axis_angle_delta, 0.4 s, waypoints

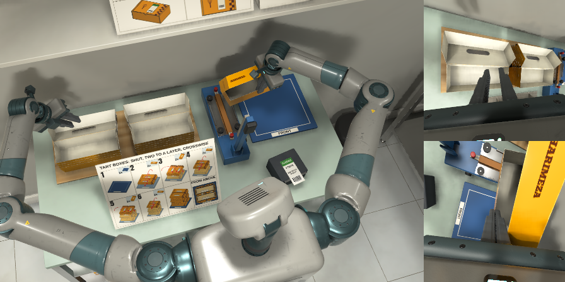R 703 -271 234, 16 6 -99, 97 20 17, 1. L 717 440 250, 28 -38 -88, 20 -87 44, 22. Base. Camera -165 203 1578, 45 -15 -88, -26 -97 3

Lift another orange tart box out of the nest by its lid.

right position: 4.1 -11.0 -10.2; rotation: -0.09 0.09 -0.99 9.6; gripper: 0.0
left position: 4.3 11.5 -7.6; rotation: 0.97 -0.05 -0.22 16.8
base: 0.0 0.0 0.0
